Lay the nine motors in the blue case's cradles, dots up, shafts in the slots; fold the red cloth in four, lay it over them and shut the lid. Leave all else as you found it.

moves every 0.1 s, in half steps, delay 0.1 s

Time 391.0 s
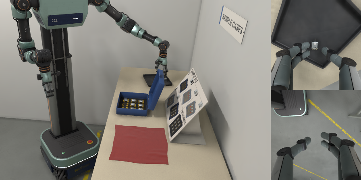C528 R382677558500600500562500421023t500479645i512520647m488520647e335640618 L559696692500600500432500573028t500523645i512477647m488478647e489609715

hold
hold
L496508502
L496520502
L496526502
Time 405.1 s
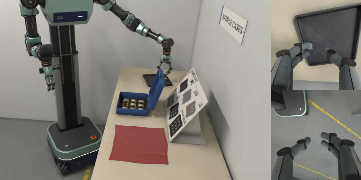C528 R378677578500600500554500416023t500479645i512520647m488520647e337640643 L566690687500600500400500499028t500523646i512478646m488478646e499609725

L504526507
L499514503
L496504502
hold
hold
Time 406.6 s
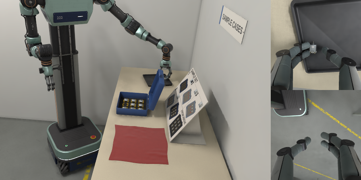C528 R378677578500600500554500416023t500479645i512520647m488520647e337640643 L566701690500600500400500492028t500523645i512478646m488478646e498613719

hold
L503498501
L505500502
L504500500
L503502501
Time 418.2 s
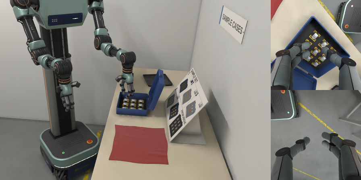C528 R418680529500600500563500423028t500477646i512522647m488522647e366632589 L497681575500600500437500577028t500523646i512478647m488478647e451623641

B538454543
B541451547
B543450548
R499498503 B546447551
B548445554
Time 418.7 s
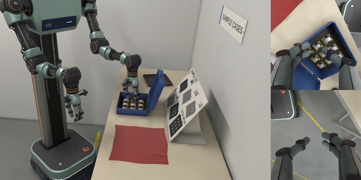C528 R434681506500600500575500434028t500477646i512522647m488522647e374632557 L504681564500600500425500566028t500523646i512478647m488478647e449623622

B548444554
B548444554
B549443555
B549444555
B550442555
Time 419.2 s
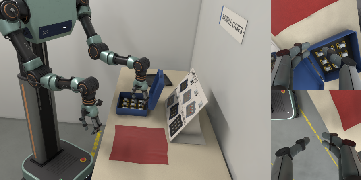C528 R459681482500600500587500450028t500477646i512522647m488522647e390632521 L516681553500600500413500550028t500523646i512478647m488478647e451623599

B548444554
B547445553
B545447551
B545447551
B542451548
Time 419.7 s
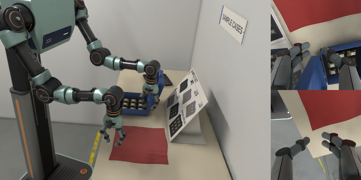C528 R488681464500600500595500469028t500477646i512522647m488522647e413632487 L531681545500600500405500531028t500523646i512478647m488478647e457623576

B541452546
B537456542
B534459539
B531462536
B529465533
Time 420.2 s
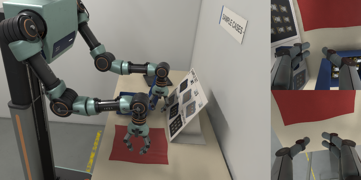C528 R515681453500600500599500484028t500477646i512522647m488522647e436632465 L543681540500600500401500516028t500523646i512478647m488478647e465623559

B525470529
B521474525
B517479520
B514483516
B510488511
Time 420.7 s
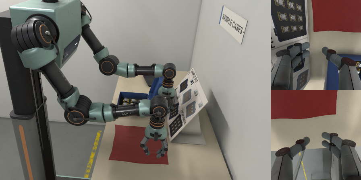C528 R532681449500600500600500495028t500477646i512522647m488522647e452632452 L551681538500600500400500505028t500523646i512478647m488478647e472623550

B506493507
hold
hold
hold
hold
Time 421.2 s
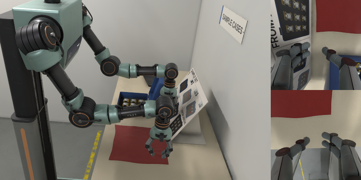C528 R535681449500600500600500497028t500477646i512522647m488522647e456632450 L553681538500600500400500503028t500523646i512478647m488478647e473623548

hold
R510504511t500502500i500498500m500498500 L505500493t500498500i500502500m500502500
R521510525501500502500t500503499i500498499m500498499 L509502487499500503500t500496499m500503499
R532514538t500509497i500493498m500493498 L512506479498500505500t500493498i500504499m500505499
R537518544499502503500t500503499i500498499m500498499 L506514472496500506500t500499500i500501500m500501500
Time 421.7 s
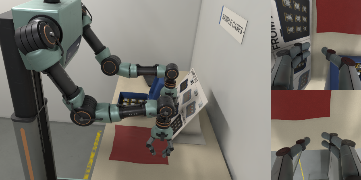C528 R538682452499600500600501497026t500478645i512521646m488521646e459631452 L554681537499600499400499503026t500522646i512479647m488479647e475622547

R539524552t500506498i500495499m500495499 L493524459496500506500
R536528554501500502500t500496502i500502501m500502501 L481532453496502506500
R524530544 L474536457496502504500
R512530530 L476536470497500504500
R504528516 L481532485
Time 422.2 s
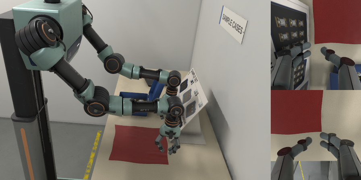C528 R547689464497600500600503496020t500481645i512518646m488518646e469624457 L552688527493600497400493504023t500520646i512480646m488481647e478618544

R499520507 L491522495
R498510501 L496512500
hold
hold
R497498499
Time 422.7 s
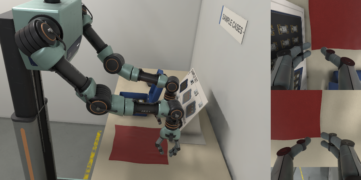C528 R548694466497600500600503496023t500479646i512519646m488519646e471622458 L550694525492600496400492504023t500520646i512480646m488481647e478618543

R497500499
R498508501 L496506502499500498500
R496516502502502499500 L496518502500500496500
R496526502 L494528501501502493500
R496532502503502496500 L494532501501502493500
R497532504 L494532501501502493500
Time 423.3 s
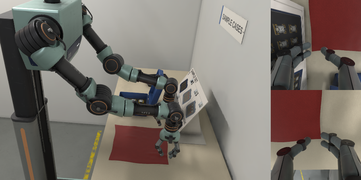C528 R548698466497600501600503496023t500479646i512519646m488519646e472622457 L550698525495600496400495504023t500520646i512480646m488481647e477619543

R497534504503500496500 L495530503501500493500
R499524503 L495524503
R498512501 L496512502500500496500
hold
R496502500 Lm500499500
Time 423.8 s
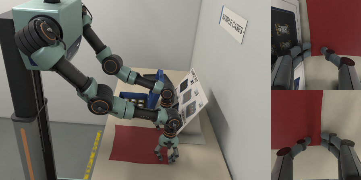C528 R548705467500600503600501495023t500479646i512519646m488519646e473621456 L550705526500600497400500505023t500521646i512480646m488481647e476620543

Lt500501500
hold
Rt500504500i500497500m500497500 L498500501t500496500i500504500m500504500
Rt500505500i500496500m500496500 Li500505500m500505500
hold
Rt500505500i500496500m500496500 Lt500496500i500505500m500505500
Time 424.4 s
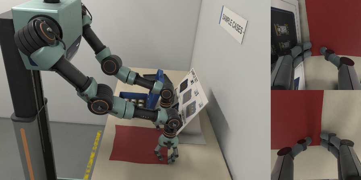C528 R548705467500600503600501495019t500482645i512517646m488517646e473621456 L549705526500600497400500505018t500518645i512483647m488483647e476620543

Rt500504500i500496500m500496500 Lt500496500i500505500m500505500
Rt500504500i500496500m500496500 Lt500496500i500505500m500505500
Rt500504500i500496500m500496500 Lt500496500i500505500m500505500
Rt500504500i500496500m500496500 Lt500496500i500505500m500505500
Rt500504500i500496500m500496500 Lt500496500i500505500m500505500
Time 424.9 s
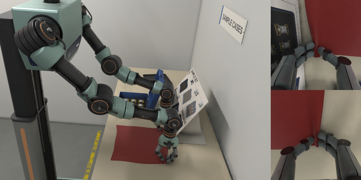C528 R548705467500600503600500495007t500488645i512512646m488512646e473621456 L550705526500600497400500505006t500512645i512489647m488489647e476620543

Rt500504500i500496500m500496500 Lt500495500i500505500m500505500
Rt500504500i500496500m500496500 Lt500495500i500505500m500506500
Rt500504500i500495500m500496500 Lt500495500i500506500m500506500
Rt500504500i500495500m500495500 Lt500495500i500506500m500506500
Rt500499500i500494500m500495500 Lt500494498i500505498m500505498
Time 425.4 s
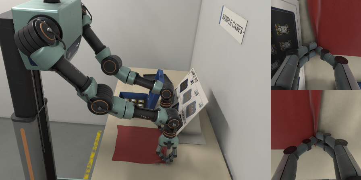C528 R548705467500600503600500495000t500492645i512508647m488508647e473621456 L550705526500600497400501505000t500508646i512495648m488495647e476620543

R496502500500502500500i500493499m500494499 Lt500486493i500511494m500511494
R496504500m500493499 Lt500479489i500517491m500517491
Rt500509497i500494497m500494497 Lt500478488i500518491m500518491
Rt500517493i500489494m500490495
Rt500522489i500485491m500485492
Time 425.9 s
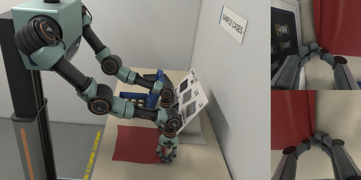C528 R548705467500600503600500494000t500490646i512504648m488505647e473621456 L550705526500600497400500505000t500507646i512497647m488496647e476620543

Rt500521489m500485492
R497500499
R495492498501500502500 L496492500498500505500
R491480500502500504500 L492480502498500510500
R487462500503500505500i500486493 L490462503498500514500
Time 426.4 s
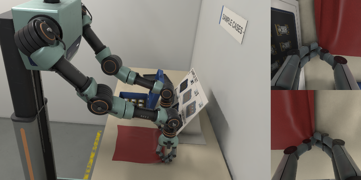C528 R548704467499600503600501494000t500492645i512503646m488505647e473621456 L549704525499600496400499505000t500507646i512497647m488497647e476620543

R483452502503500505500 L486452503498500514500
R485452501503500505500 L487452502497500513500
R487460502503500505500 L487462500499500512500
R492476502 L494476501
hold
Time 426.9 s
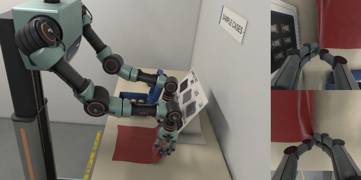C528 R545694467495600506600505494000t500492645i512503646m488505647e469624457 L547694526487599494401488505000t500507646i512497647m488497647e477619544

hold
hold
hold
hold
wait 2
R497496499502500499500 L496494500498500501500
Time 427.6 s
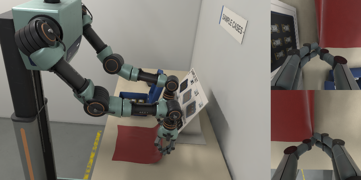C528 R544693468494600506600506494000t500492645i512503646m488505647e469624457 L547693526486599495401486505000t500507646i512497647m488497647e478618544

R486482498507500501500 L485482501494500505500
R472468498515500504500 L470468503487498509500
R453460499521500503500 L453458505479496511500
R437456500525500501500 L437456509470494508500
R422462501524502499500 L424462509467496501500
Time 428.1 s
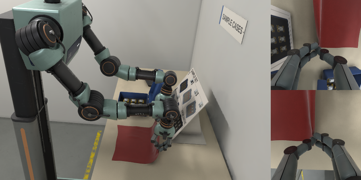C528 R538687468493598518600508495000t500492645i512502646m488505647e464628455 L540687526481597482402481505000t500507646i512497647m488497647e473623546

R414472502521502496500 L415474509468498494500
R407488501515502495500 L408490508472498489500
R406502504511500495500 L408502508480498487500
R411516504507500496500 L411514504488500488500
R415528504505500497500 L415526504492500488500
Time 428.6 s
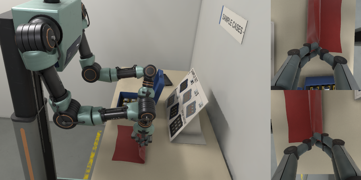C528 R516683469498595532600504495000t500492645i512502646m488505647e440638452 L518683527489591460401491506000t500507646i512498647m488497647e448636553

R426546503 L426546503496500491500
R436558502 L439560503498500492500
R459558503 L461560502501500493500
R476554501 L476554501
R489542501498500501500 L487540500502500499500
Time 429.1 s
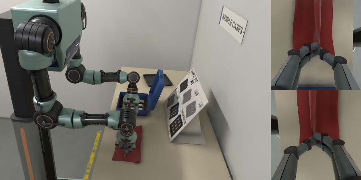C528 R500696469499594534600503495000t500492645i512502646m488505647e422639453 L502696528496591458400499506000t500507646i512498647m488497647e426640554

R494528501 L494526501502500499500
R496514500 L496514500
hold
hold
hold
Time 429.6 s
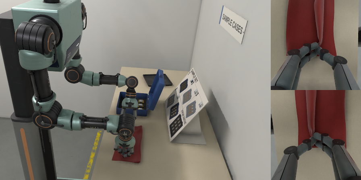C528 R499701469498594533600504495000t500492645i512502646m488505647e421639453 L501701528496591459400499506000t500507646i512498647m488497647e424640554

L500498500
hold
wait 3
Rt500517491i500489494m500488493 Lt500482490i500513493m500514493
Rt500504496i500501498m500499497 Lt500495495i500500497m500501497
Rt500490499i500514500m500511499 Lt500510499i500486499m500487499
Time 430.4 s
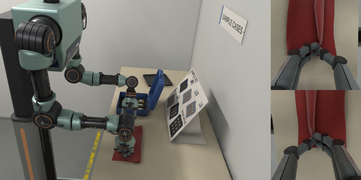C528 R499701469498594533600504495000t500493645i512502646m488505647e421639453 L501701528496591459400499506000t500507646i512497647m488496647e424640554

Rt500485501i500518501m500515501 Lt500515500i500482500m500483500
Rt500484501i500519501m500515501 Lt500517501i500481500m500482500
Rt500492501i500510501m500509501 Lt500509501i500490501m500490501
Ri500503500 Lt500503500i500497500m500497500
Rm500501500
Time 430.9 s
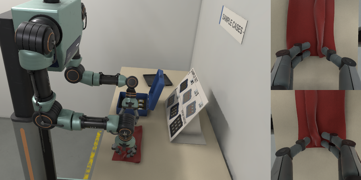C528 R499701469498594533600504495027t500477645i512522647m488521647e421639453 L501701528496591459400499506028t500523646i512478646m488478647e424640554

R494500501 L492500502i500501500
R480502501500502504500 L481502503
R467504501 L468504503
R454504503502500504500 L456504502
R448502503502500504500 L448502503498500501500
R445500503502500504500 L445502503498500505500
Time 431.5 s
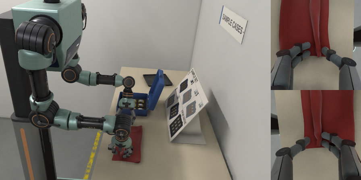C528 R493702470496594533600506494027t500477645i512522647m488521647e416639453 L496702529496591459400499506027t500523645i512479646m488479647e419639554

R450496503504500503500 L450498503499500507500
R454492503505500502500 L456492502498500510500
R470484502504500500500 L470484502498500510500
R487474500503500496500 L487472502499500503500
R508474503 L507472496496500497500
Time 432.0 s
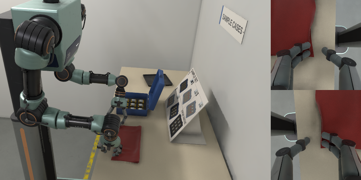C528 R481701470494593536599508494027t500477645i512522647m488521647e405638453 L484701529491590458400492506027t500523645i512479646m488479647e411638555

R523484506503500496500 L521486489496500496500
R538496510 L537496484493500495500
R551500513504500498500 L549500478492500493500
R556502514504500496500 L555502475490500494500
R555506515506500495500 L552506474490500494500
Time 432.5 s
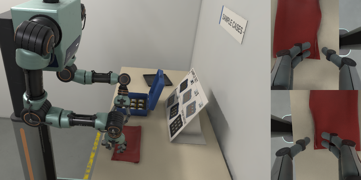C528 R488697472497592538600506494027t500477645i512522647m488521647e411639454 L491697526494588453400497506027t500523645i512479646m488479647e415639554

R542514513 L539514480493500495500
R521524505 L518526491496498496500
R503526501 L502526499
R497518499 L496518502
R502508499 L496508500
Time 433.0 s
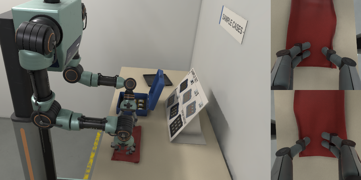C528 R497702475499591541600504495027t500477645i512522647m488521647e419639453 L500702522498586449400501506027t500523645i512479646m488479647e422640554

R510502502501500497500 L494502501502500499500
R524500504500500496500 L490500503
R539500507502500495500 L484500504
R550500511503500496500 L479500504
R553500512504500498500m500502501 L478500500
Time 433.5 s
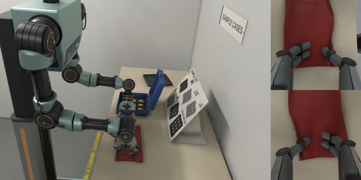C528 R502704475501591541600501495026t500477645i512522647m488520646e423639453 L498703522498586449400501506027t500523645i512479646m488479646e421639554

R553498516506500499500 L479500497498500501500
R551498517506500499500m500503501 L479500495496500502500
R552498519507502501500m500503501 L481500494494502501500
R549498523508502503500m500504501 L484500490494502501500
R548498525510502502500 L486500489492500502500
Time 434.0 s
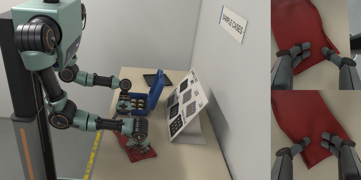C528 R517704480502589546600501494026t500477645i512522647m488520646e437638453 L493703522498585447400501506027t500523645i512479646m488479646e416639554

R547498528514502497500m500504502 L486498485491500504500
R545500531514502497500 L489498483489502505500
R544498534512500501500 L490500480488502504500
R537498531507500505500 L494500483488500499500
R527498522504500507500 L496500487491500495500m500500501
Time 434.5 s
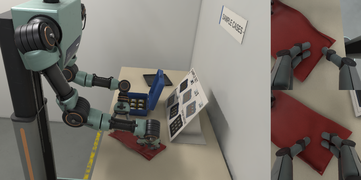C528 R529703488501584555600503493027t500477645i512522647m488521647e451634453 L490703518495580441400499507027t500523645i512479646m488479646e415639555

R513500513501500506500 L496500493494500496500
R505500506
L497500499
Rm500504501
hold
